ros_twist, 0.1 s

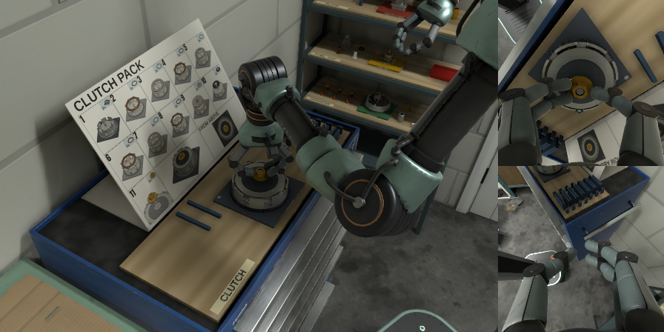R 490 -139 171, 9 70 -71, 99 -13 0, 12, tips 0 -15 145, 12 14 147, -12 14 146. L 413 383 70, 0 0 -100, 39 92 0, 24, tips 0 22 130, 12 -20 130, -12 -19 130. Base. Camera -171 842 757, 60 -44 -67, -59 -81 1

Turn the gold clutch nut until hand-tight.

right_twist: {linear: {x: 0.000, y: 0.000, z: 0.000}, angular: {x: 0.00, y: 0.00, z: 0.00}}
right_gripper: {position: 0.012}
right_thumb: {thumb_x: 0.000, thumb_y: 0.000, thumb_z: 0.000}
right_index: {index_x: 0.000, index_y: 0.000, index_z: 0.000}
right_middle: {middle_x: 0.000, middle_y: 0.000, middle_z: 0.000}
left_twist: {linear: {x: -0.004, y: 0.003, z: -0.006}, angular: {x: 0.00, y: 0.00, z: 2.13}}
left_gripper: {position: 0.025}
left_thumb: {thumb_x: 0.000, thumb_y: 0.000, thumb_z: 0.000}
left_index: {index_x: 0.000, index_y: 0.000, index_z: 0.000}
left_middle: {middle_x: 0.000, middle_y: 0.000, middle_z: 0.000}
cmd_vel: {linear: {x: 0.000, y: 0.000}, angular: {z: 0.00}}
